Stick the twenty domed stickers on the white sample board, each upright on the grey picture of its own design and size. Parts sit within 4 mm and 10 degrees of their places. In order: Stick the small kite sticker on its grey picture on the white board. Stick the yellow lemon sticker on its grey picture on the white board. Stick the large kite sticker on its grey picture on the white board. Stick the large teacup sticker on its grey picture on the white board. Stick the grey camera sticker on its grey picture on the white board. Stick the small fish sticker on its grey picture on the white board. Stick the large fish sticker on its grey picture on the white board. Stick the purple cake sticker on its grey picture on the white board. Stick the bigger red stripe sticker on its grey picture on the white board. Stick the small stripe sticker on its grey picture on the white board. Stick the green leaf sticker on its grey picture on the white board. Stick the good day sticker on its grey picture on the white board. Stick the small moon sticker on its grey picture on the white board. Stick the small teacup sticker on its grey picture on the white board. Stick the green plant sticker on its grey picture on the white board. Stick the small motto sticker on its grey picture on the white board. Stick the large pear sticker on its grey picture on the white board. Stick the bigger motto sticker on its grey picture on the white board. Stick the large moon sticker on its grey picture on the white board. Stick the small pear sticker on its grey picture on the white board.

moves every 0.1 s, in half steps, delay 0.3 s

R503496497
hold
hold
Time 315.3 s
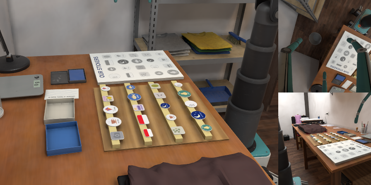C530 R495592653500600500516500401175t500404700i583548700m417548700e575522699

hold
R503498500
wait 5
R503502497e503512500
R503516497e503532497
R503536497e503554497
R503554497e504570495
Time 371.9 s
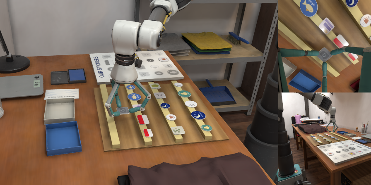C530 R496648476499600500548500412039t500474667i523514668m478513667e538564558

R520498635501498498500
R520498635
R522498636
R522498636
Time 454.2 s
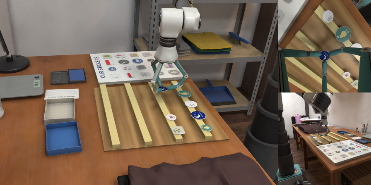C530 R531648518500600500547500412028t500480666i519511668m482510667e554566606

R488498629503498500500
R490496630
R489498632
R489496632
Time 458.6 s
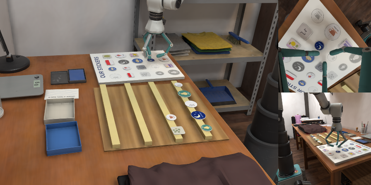C530 R523649593500600500550500413036t500476667i521512667m479512667e584531645

R518498366500502500500
R518498366
R517496368
R517496368
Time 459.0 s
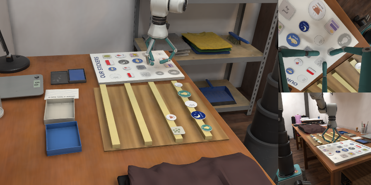C530 R526647569500600500549500413036t500476667i521512667m479512667e576539640

R517496368500502500500
R520498368
R520498368
R519498369e449552405
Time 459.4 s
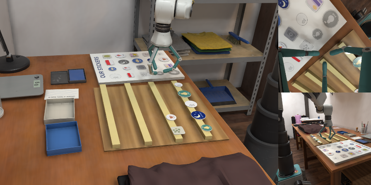C530 R529647547500600500549500413036t500476667i521512667m479512667e567551629

R517498368e450548401
R517498368e454544396
R518498366500502500500e460542393
R517496368
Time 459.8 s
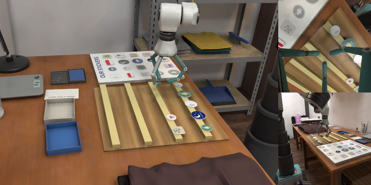C530 R532647524500600500548500412036t500476667i521512667m479512667e557562614

R519500369
R519502372
R517508384
R515514398499502502500
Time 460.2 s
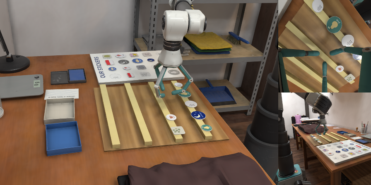C530 R534647505500600500547500412036t500476667i521512667m479512667e550569594

R511522428
R507522454
R505518478
R503512490
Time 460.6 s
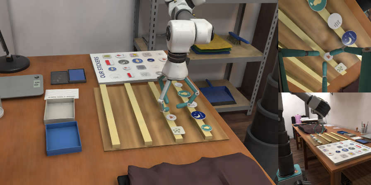C530 R537649483500600500547500412036t500476667i521512667m479512667e547574575

hold
hold
hold
hold
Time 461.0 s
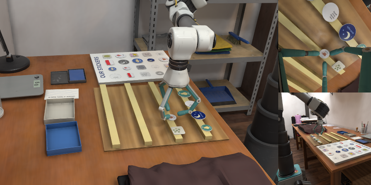C530 R538652479500600500546500411036t500476667i521512667m479512667e547577569

hold
R502506501
R500514500
R502518501
R501516498
hold
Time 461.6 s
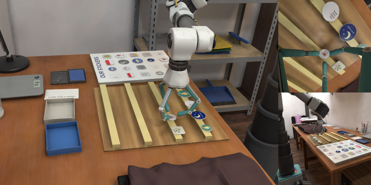C530 R538653479500600500546500411036t500476667i521512667m479512667e547577570

hold
hold
Rt500502500i498499500m502499500
Rt500504500i496498500m504497500
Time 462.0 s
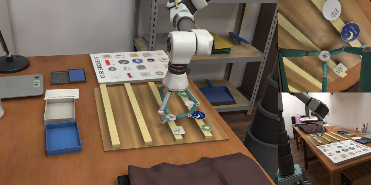C530 R538656479500600500546500411036t500476667i521512667m479512667e548578569

hold
Rt500504500i500500501m504498500
R501500498t500502499i496498498m503499498
Rt500502499i495497498m504498498
Rt500503499i494496498m505497498
Rt500504499i493496498m505497498
Rt500505498i493496497m506497497
Ri492496497m507496497
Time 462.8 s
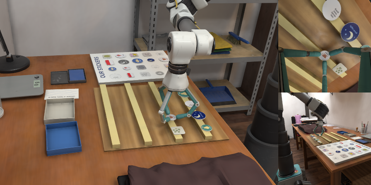C530 R538655479500600500546500411029t500480666i519511667m483510667e548578569

Rt500506497i491495496m508496496
hold
Rt500507496i489494495m509495495
hold
Rt500509496i488493494m511494494
hold
Rt500510495i486493493m512493493
R503498500
R503496500
R502490501t500509496i488493494m511494494
R502480504t500507498i490494496m509495496
R501472517
R501466533500498500500t500507497
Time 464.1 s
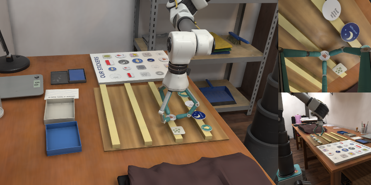C530 R538655479500600500546500411028t500480666i519511667m482510667e548578569

R501466558
R499470582t500506498i492496497m507496497
R499480607t500496504i505503504m494504504
R500488602
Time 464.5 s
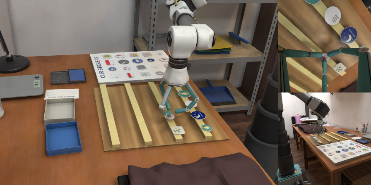C530 R538651482500600500547500412013t500486664i511506664m489506664e548576572

R503494568
R502498528m498501501
hold
hold
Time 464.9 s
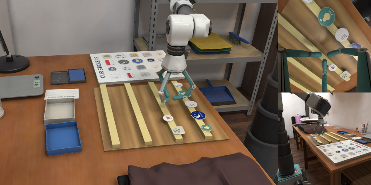C530 R537648499500600499547499412020t500483667i514508667m486508667e549573588

Rt500496500i504502500m497502500
R503498500t500493500i507504500m494503500
hold
Ri503502500
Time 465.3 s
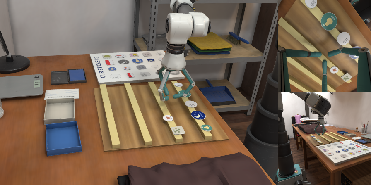C530 R537648501500600500547500412022t500483668i515509668m485509667e550572591

Rt500499500m499501500
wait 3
R501494474
R497490451
R495490420500498500500
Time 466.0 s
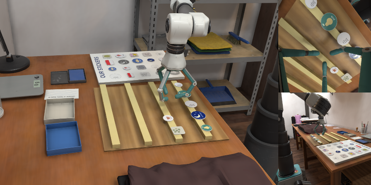C530 R537648501500600500547500412036t500476668i521512668m479512667e550572591

R493496405500496500500
R493506400502494501500
R492514407502494501500
R494522432
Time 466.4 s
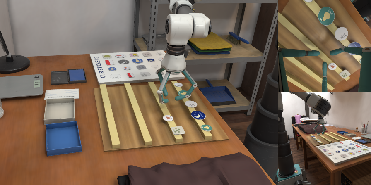C530 R536647494500600500547500412036t500476668i521512668m479512667e548573585

R496524458
R500518482
R502512491
hold
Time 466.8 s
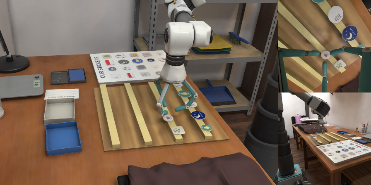C530 R535649479500600501550500414036t500476668i521512668m479512667e546575569

hold
hold
hold
hold
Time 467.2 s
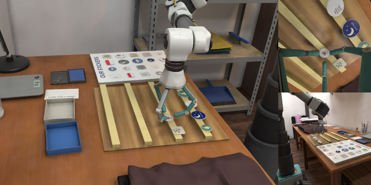C530 R535652476500600500550500414036t500476668i521512668m479512667e546576567

R503506503
R505514504
R505520504
R504516501
hold
R501502498
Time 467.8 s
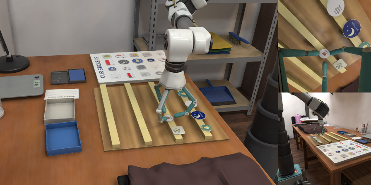C530 R535653477500600500550500414036t500476668i521512668m479512667e547577567

hold
hold
Rt500505500i496497500m504497500
hold
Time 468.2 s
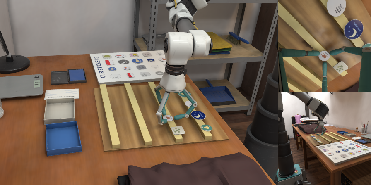C530 R535655477500600500550500414036t500476667i521512668m479512667e547577567

Rt500505500i496497500m504498500
Rt500501500i497499499m502499499
Rt500503498i494497497m505497497
hold
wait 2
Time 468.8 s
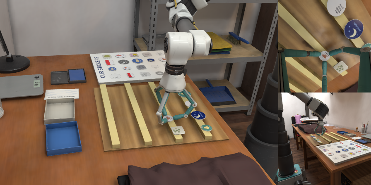C530 R535655477500600500550500414029t500480667i519510668m481510668e547577567

R501500498t500504498i493497497m506497497
Rm507497497
Rt500505497i492496496m508496496
hold
Rt500506497i490495495m509495495
hold
Rt500508497i489494495m511495495
Rt500509496i488494494m512494494
hold
R501496498
R502492501
R502484504
R502476510
R502470523
R502466541
R503468571
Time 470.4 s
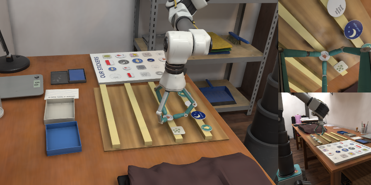C530 R535654478500600500550500414028t500481666i519510667m482510667e547577568

R503474596
R503484618
R503492630i487493494
R502496638
